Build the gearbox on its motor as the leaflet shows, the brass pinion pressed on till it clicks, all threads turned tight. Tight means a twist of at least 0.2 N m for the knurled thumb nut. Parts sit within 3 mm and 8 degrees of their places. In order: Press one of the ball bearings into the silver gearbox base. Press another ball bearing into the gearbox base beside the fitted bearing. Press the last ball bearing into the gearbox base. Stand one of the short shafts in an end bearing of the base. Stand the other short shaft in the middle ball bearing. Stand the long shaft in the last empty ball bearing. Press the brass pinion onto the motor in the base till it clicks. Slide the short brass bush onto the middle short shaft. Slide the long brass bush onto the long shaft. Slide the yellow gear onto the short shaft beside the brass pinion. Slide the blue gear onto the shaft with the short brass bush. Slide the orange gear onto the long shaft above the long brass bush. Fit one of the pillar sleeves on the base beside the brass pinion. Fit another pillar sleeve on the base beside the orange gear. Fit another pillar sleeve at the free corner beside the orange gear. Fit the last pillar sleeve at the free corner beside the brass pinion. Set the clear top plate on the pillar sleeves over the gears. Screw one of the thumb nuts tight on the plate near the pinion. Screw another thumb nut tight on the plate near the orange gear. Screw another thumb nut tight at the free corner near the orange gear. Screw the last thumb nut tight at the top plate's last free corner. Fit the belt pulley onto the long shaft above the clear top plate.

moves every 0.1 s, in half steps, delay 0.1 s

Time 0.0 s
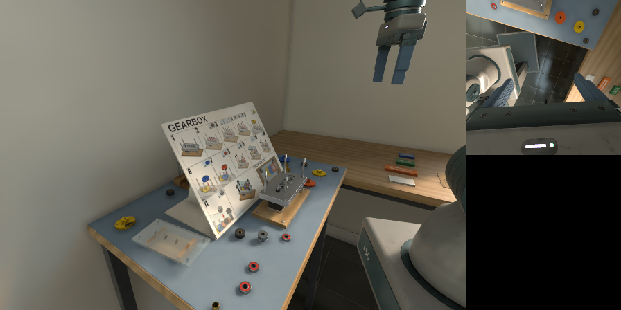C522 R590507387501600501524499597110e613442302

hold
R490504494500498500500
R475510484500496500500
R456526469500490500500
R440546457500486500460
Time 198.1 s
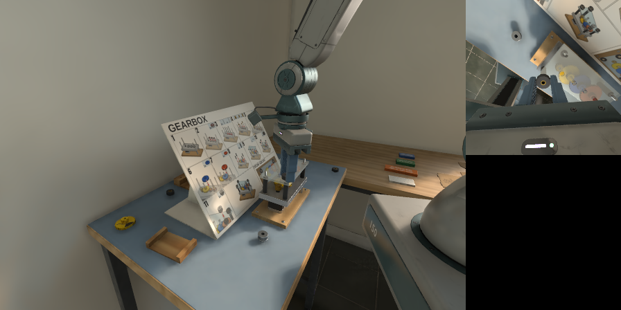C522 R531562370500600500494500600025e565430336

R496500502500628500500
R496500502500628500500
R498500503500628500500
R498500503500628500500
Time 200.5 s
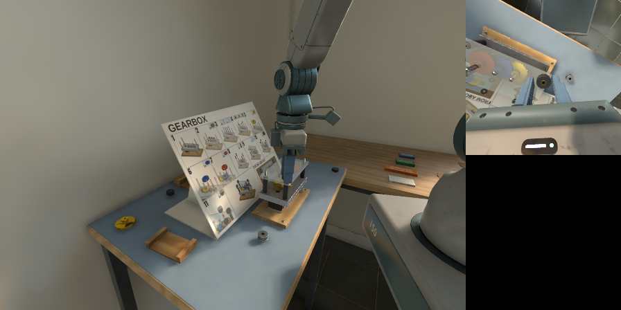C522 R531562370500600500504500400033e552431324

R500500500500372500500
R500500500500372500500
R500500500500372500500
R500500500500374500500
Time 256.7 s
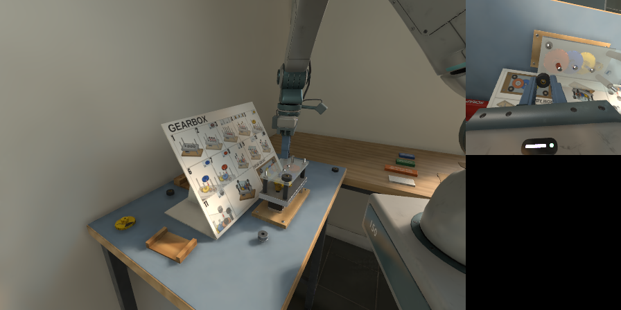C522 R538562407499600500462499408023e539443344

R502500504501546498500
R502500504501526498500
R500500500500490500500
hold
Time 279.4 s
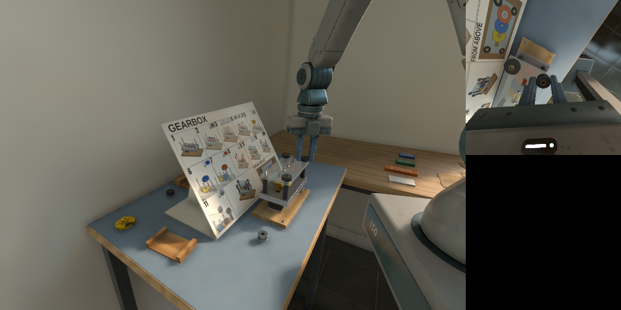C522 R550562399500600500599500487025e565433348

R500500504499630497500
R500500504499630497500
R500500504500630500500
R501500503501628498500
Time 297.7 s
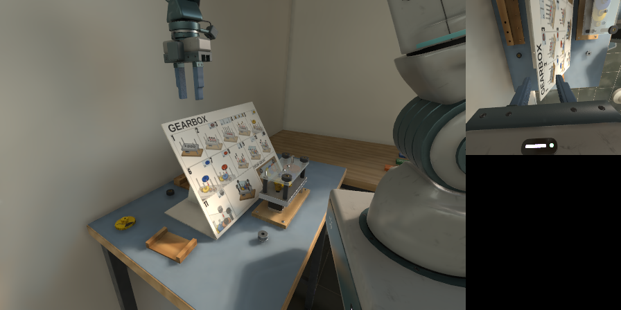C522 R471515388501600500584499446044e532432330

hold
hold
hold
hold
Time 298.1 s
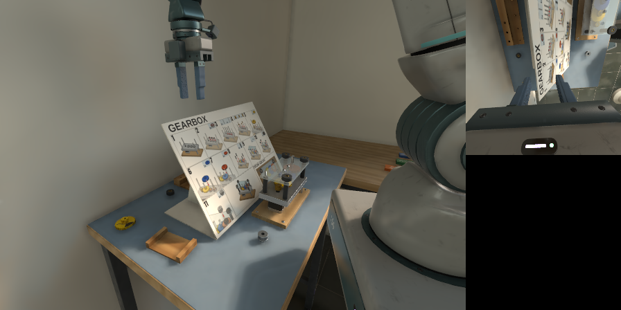C522 R472515388501600500584499446044e533432329

R482502510
R458508521
R432520535
R418534543
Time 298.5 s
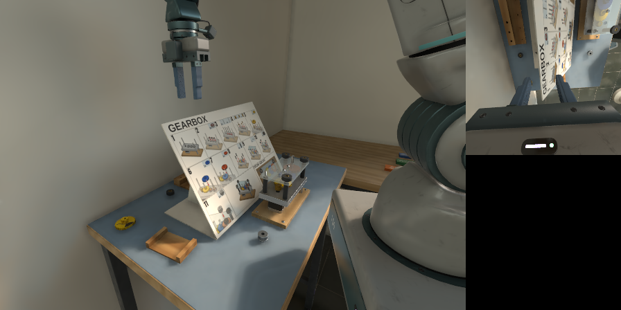C522 R469515390501600500584499446044e530433331

R418556543
R426576538
R442594532502502501500
R456606524
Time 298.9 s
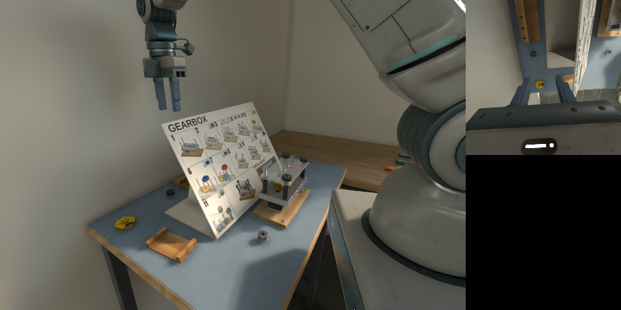C522 R453526398501600499584499446044e514445339

R470612517
R479614510
R490616505
R494616501501502503500
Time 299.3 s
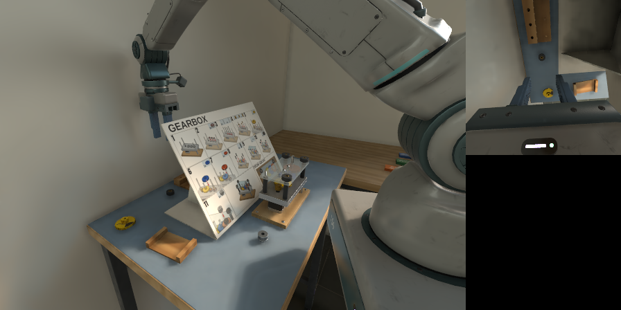C522 R446548402501600500584499445044e504457345

R500612500
R502606501
R500592500
R500576500
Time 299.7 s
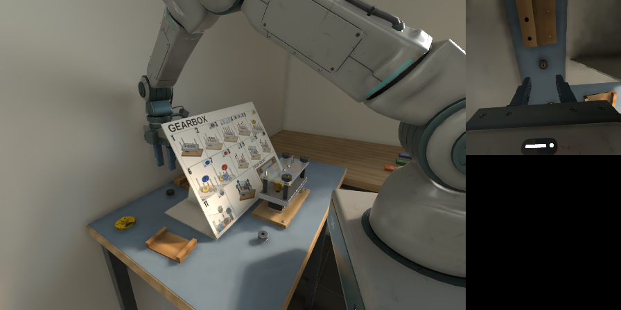C522 R445571402500600500583500444044e498466349

R500556500
R501542498
R500526500
R500514500
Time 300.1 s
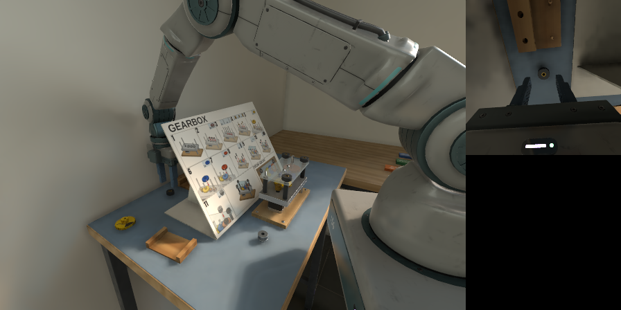C522 R445584402500600500583500444044e494473351

hold
hold
hold
hold
R501510498
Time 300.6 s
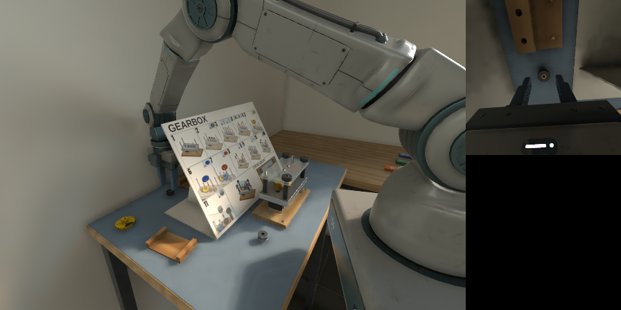C522 R445586402500600500583500444044e494474351

R503520499
R503526499
R500524500
R500520500
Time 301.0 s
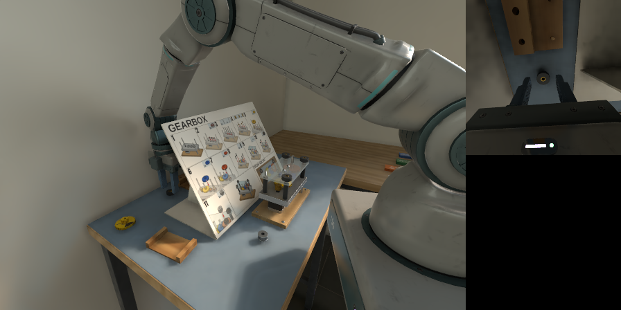C522 R445589402500600500583500444044e493476352

R500512500
R500504500
R500502500500500500460
R500502500500500500460
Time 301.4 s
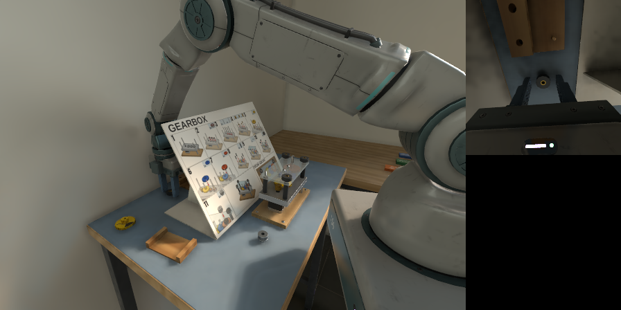C522 R445592402500600500583500444044e493478352

R500500500500500500471
hold
R500496500
R500478500
R500458500
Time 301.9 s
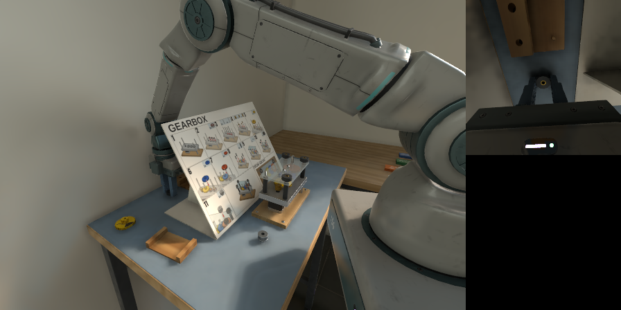C522 R445592402500600500583500444025e493478352

R500440500
R503428499
R500410500
R500396500
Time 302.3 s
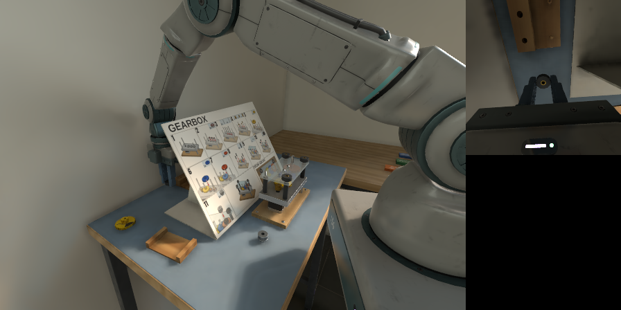C522 R445581402500600500583500444025e495471350

R503388499
R510386499500496500500
R517392496500470500500
R522398495500442500500
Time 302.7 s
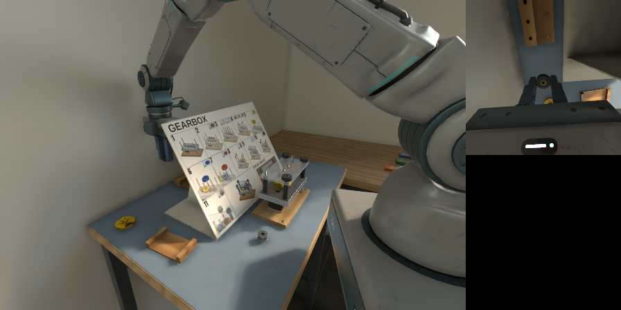C522 R446559401500600500584500445025e502460346

R528406494500420500500
R529410495500408500500
R533412493498404499500
R536414492498402499500
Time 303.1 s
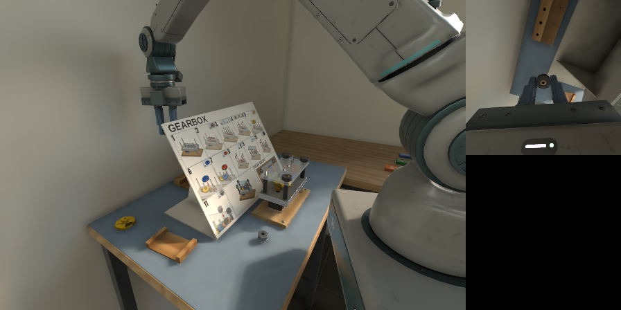C522 R451539400499600500600501493025e512449345

R542418486500402500500
R550424482500402500500
R561438475500404500500
R572456470500404500500
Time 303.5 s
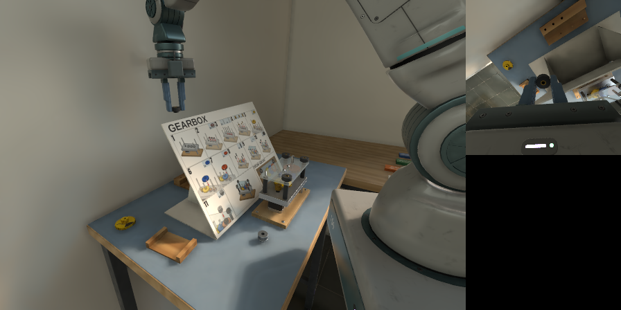C522 R460522398500600500582500558025e525439343

R581480466500404500500
R583502463500402500500
R581526466500402500500
R579538470500402500500
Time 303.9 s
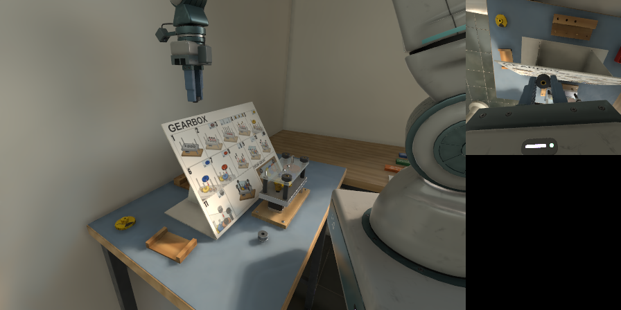C522 R476517391500600500527500596025e540431338

R577548473500404500500
R574552474500404500500
R569556473500402500500
R568558475500402500500
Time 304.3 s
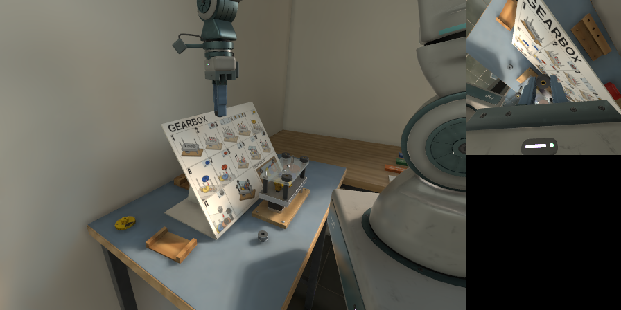C522 R491526386500600500460500592025e550427333

R567560476500402500500
R567564476500404500500
R564564477500404500500
R563564479500404500500
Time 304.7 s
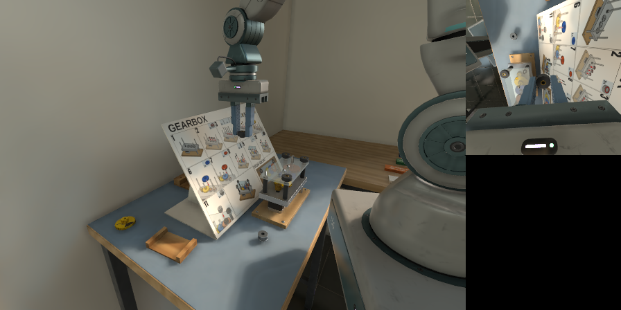C522 R505539381500600500411500546025e554426332

R560564481500406500500
R553564484500412500500
R536552488500432500500
R519536493502454501500
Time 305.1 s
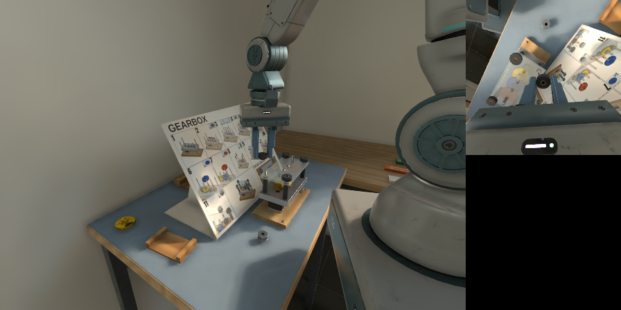C522 R517552377500600500402500482025e555426335

R507520497502474501500
R503510499500488500500
hold
R500500500
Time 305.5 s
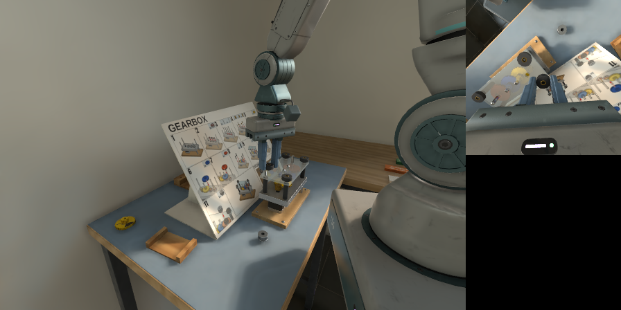C522 R520557376500600500408500460025e554427338

hold
hold
hold
R496504510
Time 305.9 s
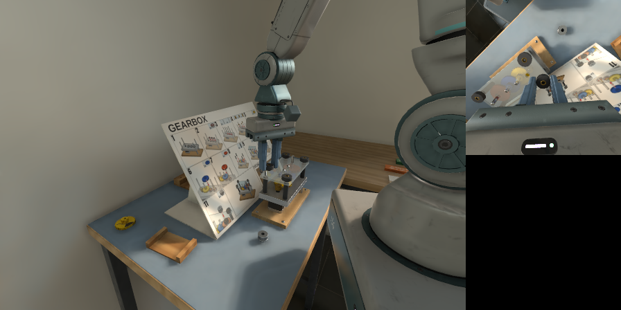C522 R520558376500600500408500460025e554427338

R492506516
R493508515
R496506510
R499506502
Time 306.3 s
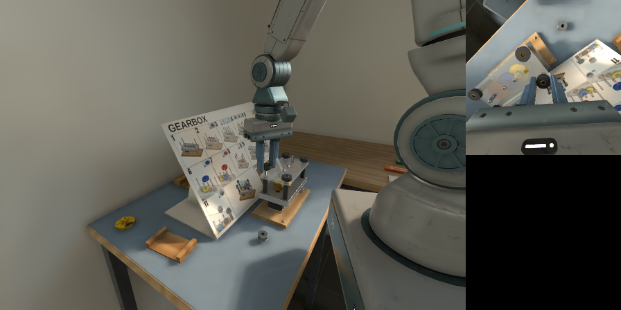C522 R519559378500600500408500460025e553428340

R500508500
R500508500
R500508500
hold
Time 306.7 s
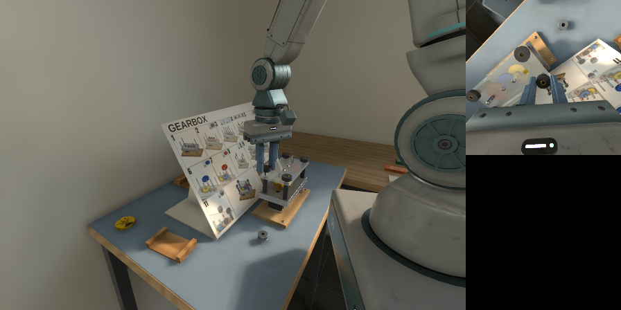C522 R519560378500600500408500460025e552429342

hold
hold
R500502500
R500506500
hold
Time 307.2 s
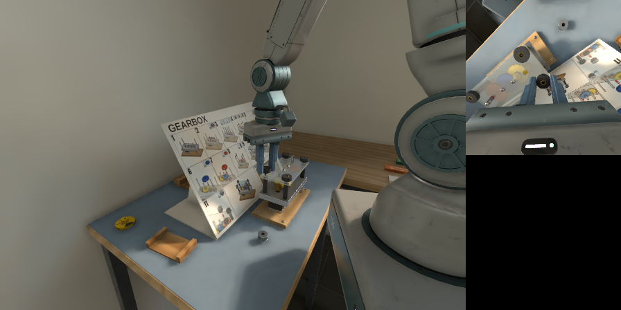C522 R519561378500600500408500460025e552429342

R500504500500504500500
R502500501500530500500
R502500501500562500500
R500500500501596498500
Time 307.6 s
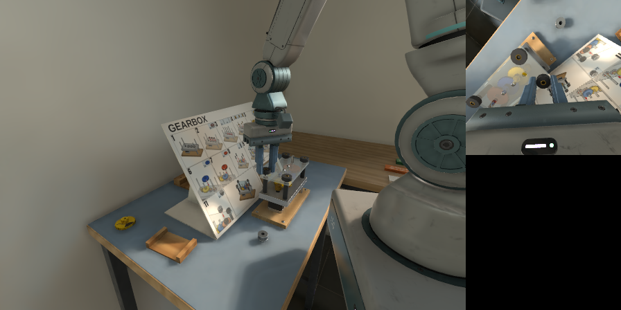C522 R519562378500600500404500473025e551429343

R500500500501616498500
R500500500500626500500
R500500500500628500500
R500500500498628499500
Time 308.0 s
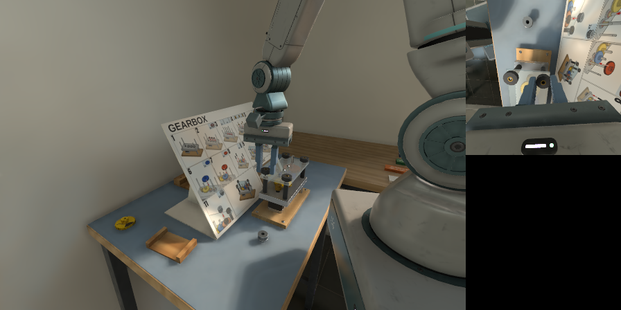C522 R519562378500600500414500551025e548429340

R499500502498626499500
R499500502499626497500
R499500502499628497500
R499500502500628500500
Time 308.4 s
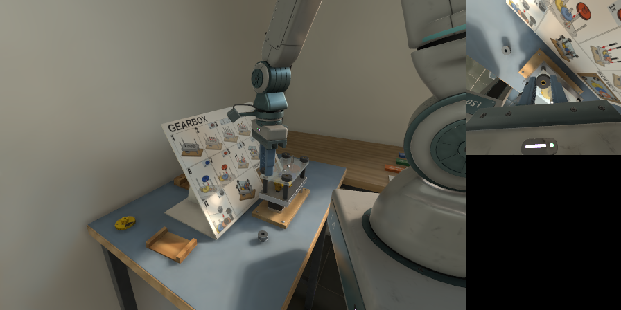C522 R519562378500600500485500599025e545429338

R499500502500628500500
R498500503500628500500
R498500503500628500500
R498500503500628500500e471506482
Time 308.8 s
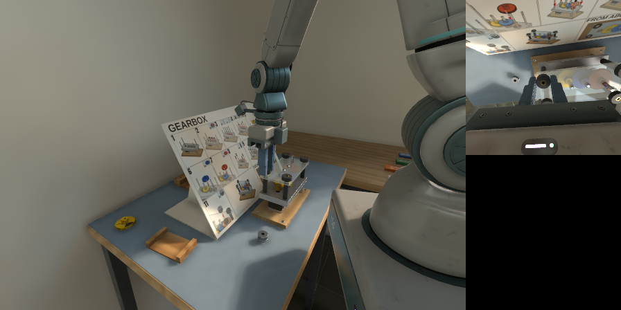C522 R519562378500600500568500573025e541430335

R498500503500628500500
R498500503500628500500
R500500504500628500500
R500500504501628498500
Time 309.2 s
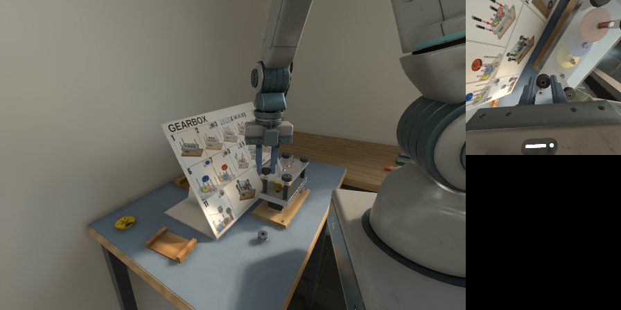C522 R519562378500600500600500492025e536431331

R500500504501628498500
R500500504501628498500
R500500504501628498500e454518468
R500500504500626500500
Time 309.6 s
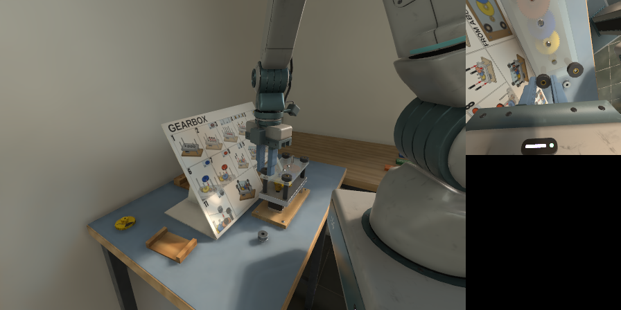C522 R519562378500600500556500417025e529433326

R501500503500624500500
R501500503500610500500
R501500503498588499500
R501500503498550499500
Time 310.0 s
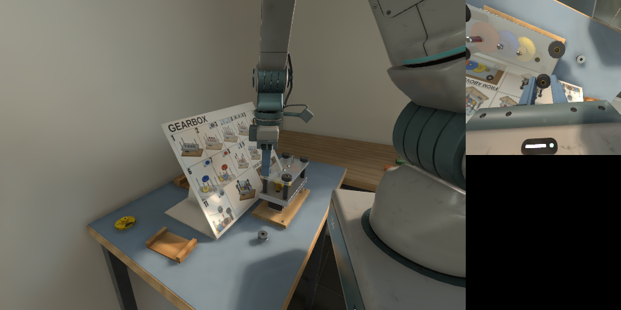C522 R519562378500600500478500402025e521437320

R501500503500520500500
R501500503500504500500
hold
R501500503500498500510
